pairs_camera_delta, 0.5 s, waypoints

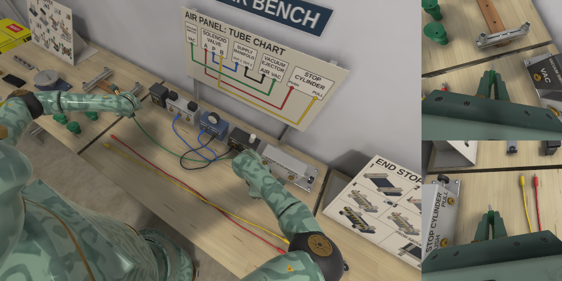R 218 199 730, 52 61 60, -33 79 -51, 12. L -382 -145 925, -32 -5 95, 89 -37 28, 12. Base. Camera 811, 4 -53 -85

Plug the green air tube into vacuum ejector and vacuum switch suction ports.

R: position x=-52 y=-72 z=+37 rotation rx=+1.5 ry=-18.4 rz=-29.7 grip=-12 | L: position x=+43 y=-29 z=+9 rotation rx=-1.7 ry=+14.8 rz=+23.6 grip=-12 | base forward=+0 left=+0 turn_left=+0.0
